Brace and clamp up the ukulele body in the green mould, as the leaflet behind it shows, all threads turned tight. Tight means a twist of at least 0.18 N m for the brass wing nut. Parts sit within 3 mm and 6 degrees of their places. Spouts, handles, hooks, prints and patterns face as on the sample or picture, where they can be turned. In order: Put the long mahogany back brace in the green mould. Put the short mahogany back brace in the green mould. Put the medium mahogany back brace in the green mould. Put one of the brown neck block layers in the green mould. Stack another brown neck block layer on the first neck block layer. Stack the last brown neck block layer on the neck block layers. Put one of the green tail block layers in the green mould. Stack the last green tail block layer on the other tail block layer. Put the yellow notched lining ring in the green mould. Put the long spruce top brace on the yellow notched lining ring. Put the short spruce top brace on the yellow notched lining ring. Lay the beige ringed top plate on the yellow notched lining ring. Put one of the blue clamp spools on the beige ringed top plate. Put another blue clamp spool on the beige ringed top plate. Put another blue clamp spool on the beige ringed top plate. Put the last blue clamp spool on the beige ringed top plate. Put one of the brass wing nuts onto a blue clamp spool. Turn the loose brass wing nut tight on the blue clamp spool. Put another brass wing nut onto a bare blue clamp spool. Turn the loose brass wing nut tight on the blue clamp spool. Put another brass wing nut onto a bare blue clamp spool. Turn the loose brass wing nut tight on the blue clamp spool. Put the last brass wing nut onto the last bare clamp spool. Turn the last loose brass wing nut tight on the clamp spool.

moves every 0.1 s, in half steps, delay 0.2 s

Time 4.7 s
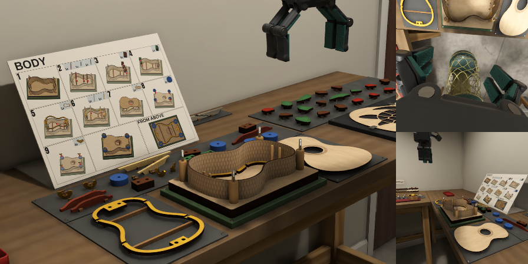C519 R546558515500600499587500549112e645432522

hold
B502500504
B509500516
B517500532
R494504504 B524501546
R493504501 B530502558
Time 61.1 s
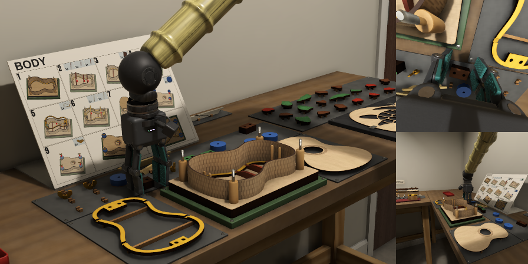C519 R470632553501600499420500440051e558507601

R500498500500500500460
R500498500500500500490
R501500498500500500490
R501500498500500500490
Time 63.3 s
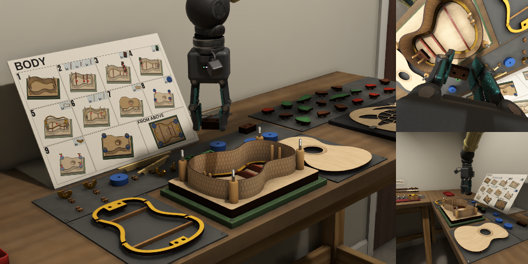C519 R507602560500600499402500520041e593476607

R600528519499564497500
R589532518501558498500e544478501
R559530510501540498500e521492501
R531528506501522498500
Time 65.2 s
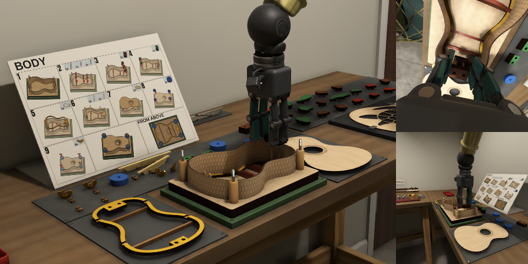C519 R535612565500600499433501574041e608468608

R500510500
R500510500
R500510500
R501510498
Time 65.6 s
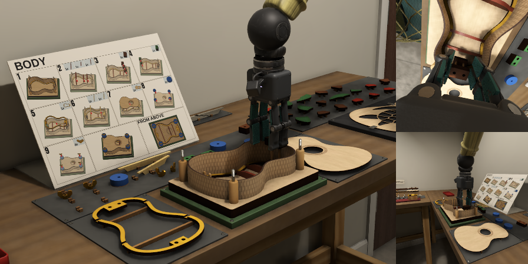C519 R535614566500600499433501574041e607469608

R500512500
R498512499
R498510499
R500510500
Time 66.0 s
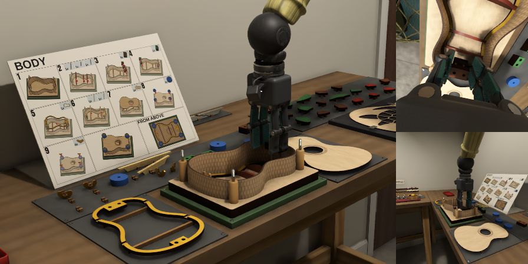C519 R535617566500600499433501574041e605470608

R500510500
R500510500
R500510500e498510508
R500510500e498512508
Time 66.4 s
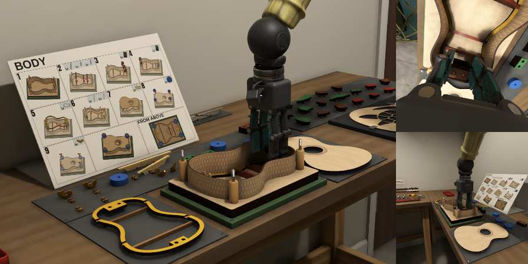C519 R535619566500600499433501574041e603471608

R500510500e494508504
R500510500e491504500
R498510499e491504500
R498512499e493504501
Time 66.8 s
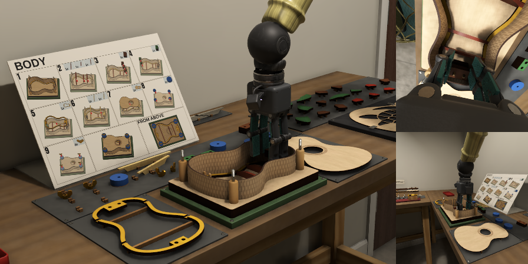C519 R535621566500600499433501574041e602473609

R500510500e493504501
R500508500e495504502
R500506500e497502501
Re498500499
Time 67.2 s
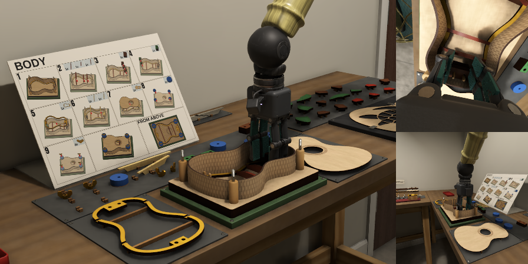C519 R535623566501600499433501574041e600474609

hold
hold
R500500500500500500510
R500500500500500500507
hold
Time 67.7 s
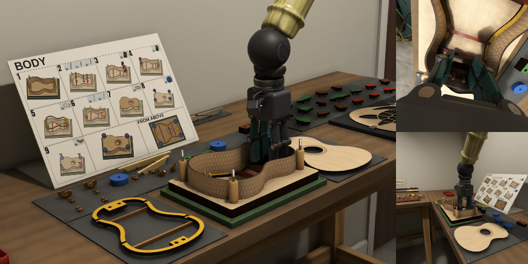C519 R535624566501600499433501574041e600474609

hold
R499492497
R499478497
R499452502
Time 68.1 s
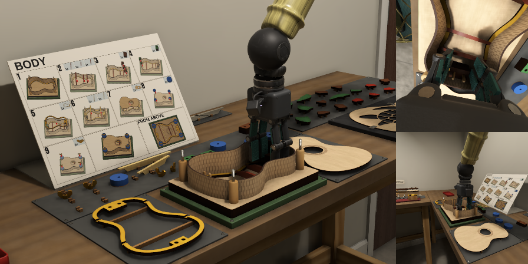C519 R535624566501600499433501574048e600474609

R501424507500504500500e559466497
R499406526500514500503e578464499
R494406550500526500500e584470500
R490426577500540500500e573482504
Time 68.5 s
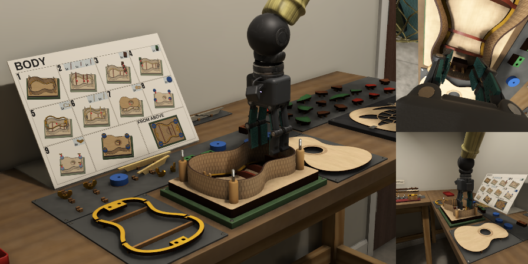C519 R535614566500600499434501575048e607469608

R485458601500554500500e552496507
R483488616501560498500e528506511
R484512618501562498500e507514512
R484528617500562500500e494520513
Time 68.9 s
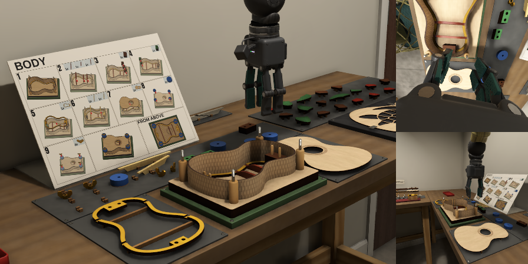C519 R533599582499600499457500590051e623465609

R484538612502560501500e484524515
R484542612503558499500
R484544612503558499500
R484550612502558501500
